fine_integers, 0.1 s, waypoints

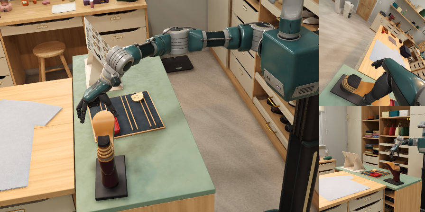R 757 -48 314, -3 6 -100, 98 -21 -4, 96, tips 15 -12 123, 24 105 124, 6 106 125, -10 40 66, -22 39 60. Base. Camera 879 1144 1129, -23 -80 -56, -95 31 -6
75737,-4771,31375,-23932,-19341,-142,9600,1505,-1227,12299,2377,10541,12433,616,10630,12534,-979,3996,6646,-2167,3938,5993,0,0,0

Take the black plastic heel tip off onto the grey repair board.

76092,-1958,31718,-24348,-19672,-134,9600,1492,-1200,12307,2312,10562,12425,593,10631,12533,-982,3998,6630,-2149,3940,5988,-17,-58,-7
